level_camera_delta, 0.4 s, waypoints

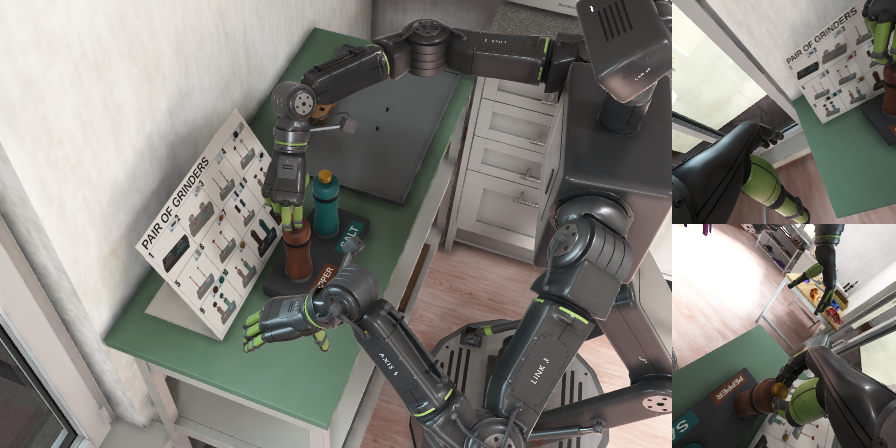R -77 1086 879, -1 100 1, -13 1 -99, 19, tips 14 30 124, 23 63 125, 6 65 124, -10 43 56, -22 42 51. L -77 1060 600, 0 100 0, 97 0 -23, 96, tips 15 12 123, 21 -106 124, 4 -106 125, -13 -107 122, -28 -104 102. Base. Camera 2085, 0 78 62, 100 0 0

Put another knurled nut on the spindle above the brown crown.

R499502500500518500485t501513496i499493498m500496498r500500500l501499500 L500500500 B500500500
